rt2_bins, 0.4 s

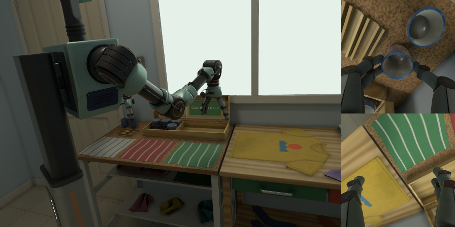R 608 -129 205, 0 0 -100, 0 100 0, 126, tips 0 -75 146, 12 74 147, -12 74 147. L 513 562 74, 7 -5 -100, 58 82 0, 51, tips 0 35 145, 12 -34 147, -12 -34 147. Base. Camera -257 -913 599, 57 76 -30, 77 -62 -10

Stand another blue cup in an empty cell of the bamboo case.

0 128 128 128 128 128 128 0 128 128 128 128 128 128 128 128 128 112 100 158 128 128 130 181 128 128 128 128 128 128 128 128 128 128 128 128
